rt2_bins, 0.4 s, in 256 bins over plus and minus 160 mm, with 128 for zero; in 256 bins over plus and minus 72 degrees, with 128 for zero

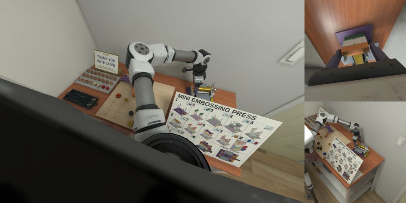R 803 -68 98, 4 -16 -99, 97 25 0, 85. Base. Head 22 56. Camera 236 27 642, 52 21 -83, 37 -93 0

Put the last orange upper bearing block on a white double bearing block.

0 128 128 148 128 128 128 59 128 128 128 128 128
